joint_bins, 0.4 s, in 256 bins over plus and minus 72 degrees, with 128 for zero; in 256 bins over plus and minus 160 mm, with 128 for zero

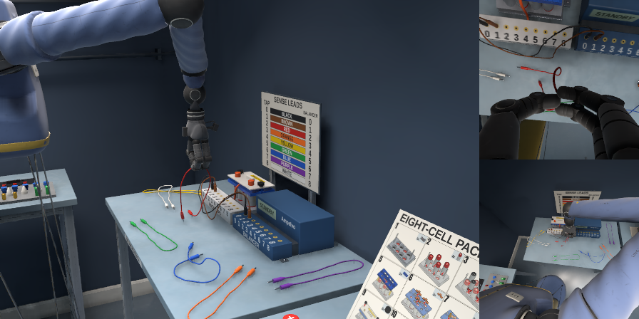R joints 107 44 -124 120 -65 0 -110, 637 -250 220, -1 0 -100, 4 -100 0, 0, tips 0 -9 158, 15 6 160, -15 4 159. Torso joints 930. Base. Camera 89 -1854 690, 39 89 -25, 91 -41 -2

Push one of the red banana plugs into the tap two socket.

120 134 121 121 135 121 114 0 128 128 128 128 128 128 128 128 128 126 128 128 128
